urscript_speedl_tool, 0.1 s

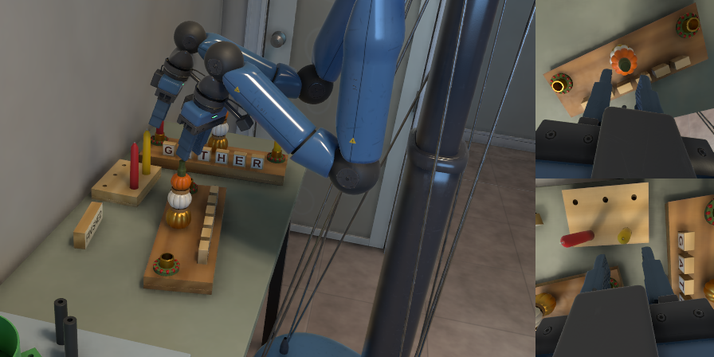R -207 616 1464, -31 95 2, 8 0 100, 41. L -103 575 1211, -26 95 18, 57 0 82, 31. Base. Camera 803, 5 46 89, 99 -11 0

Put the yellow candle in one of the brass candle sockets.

speedl(in_tool([0.002, 0.002, 0.054, 0.00, 0.00, 0.00]), a=5) # right
rq_move(145) # right
speedl(in_tool([0.000, 0.000, 0.000, 0.00, 0.00, 0.00]), a=5) # left
rq_move(170) # left
set_base([0.000, 0.000, 0.00])
